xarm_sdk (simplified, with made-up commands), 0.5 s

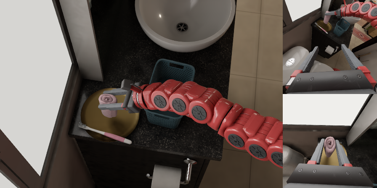R 780 -392 160, 81 -8 -58, -10 -99 0, 36. L 617 -15 261, 15 -81 -57, -79 -44 41, 80. Camera 558 140 1344, 9 -43 -90, -99 -17 -2
right.set_servo_cartesian([780.5, -392.2, 159.7, -179.7, -54.3, -6.1])
right.set_gripper_position(386)
left.set_servo_cartesian([617.0, -15.1, 260.9, 144.1, -45.2, -33.6])
left.set_gripper_position(850)

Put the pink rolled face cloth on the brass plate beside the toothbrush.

right.set_servo_cartesian([793.3, -386.3, 103.5, -180.2, -54.0, -5.9])
right.set_gripper_position(348)
left.set_servo_cartesian([616.8, -15.0, 260.9, 144.1, -45.2, -33.6])
